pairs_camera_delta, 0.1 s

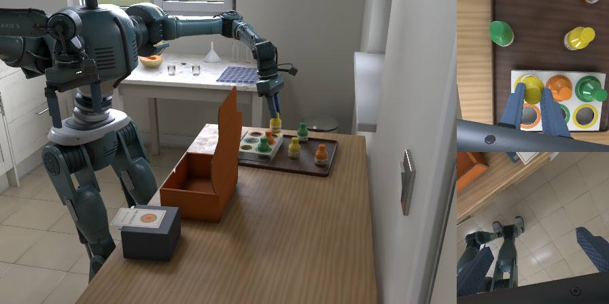R -356 -88 1147, 1 91 42, -54 35 -76, 110. L 160 -132 1639, 21 93 30, -48 36 -80, 21. Base. Camera 1536, -1 -91 -42

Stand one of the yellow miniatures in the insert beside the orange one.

R: position x=+0 y=+0 z=+0 | L: position x=-9 y=+2 z=+9 rotation rx=+0.1 ry=-0.1 rz=+0.1 grip=-4 | base forward=+0 left=+0 turn_left=+0.0
